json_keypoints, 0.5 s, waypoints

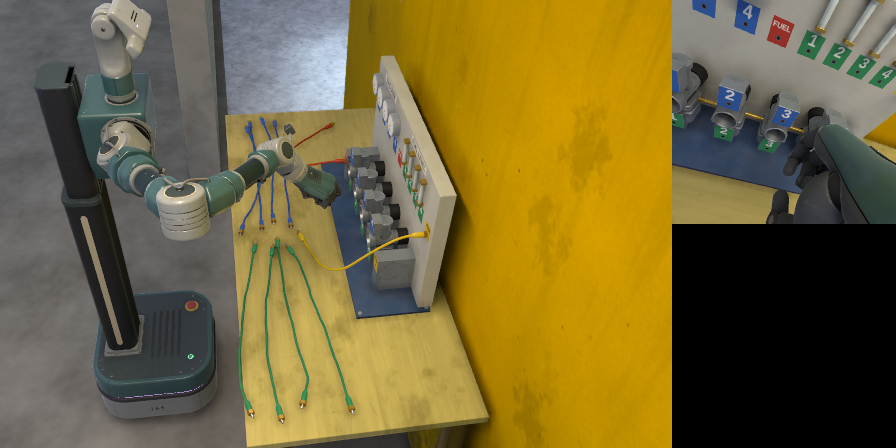R 535 -182 171, 6 23 -97, 98 -21 1, 7, tips 18 31 107, 18 63 108, 7 43 74, -10 40 66, -21 40 60. Base. Camera 335 -1467 1295, 14 72 -68, 99 -15 5
{"arm": {"points": [528.4, -209.7, 287.8, 522.0, -178.8, 171.2, 548.7, -184.6, 171.4], "thumb": [17.8, 30.8, 106.6], "index": [18.1, 63.2, 107.9], "middle": [6.6, 43.1, 73.8], "ring": [-10.1, 40.1, 65.8], "little": [-21.1, 39.5, 59.6]}, "base": [0.0, 0.0, 0.000]}

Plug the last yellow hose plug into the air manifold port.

{"arm": {"points": [501.3, -157.9, 263.1, 485.2, -130.9, 146.5, 512.5, -128.3, 146.5], "thumb": [17.8, 30.9, 106.6], "index": [18.1, 63.1, 107.8], "middle": [6.6, 43.8, 73.2], "ring": [-10.3, 40.5, 65.2], "little": [-20.7, 39.6, 59.7]}, "base": [0.1, 0.0, 0.001]}
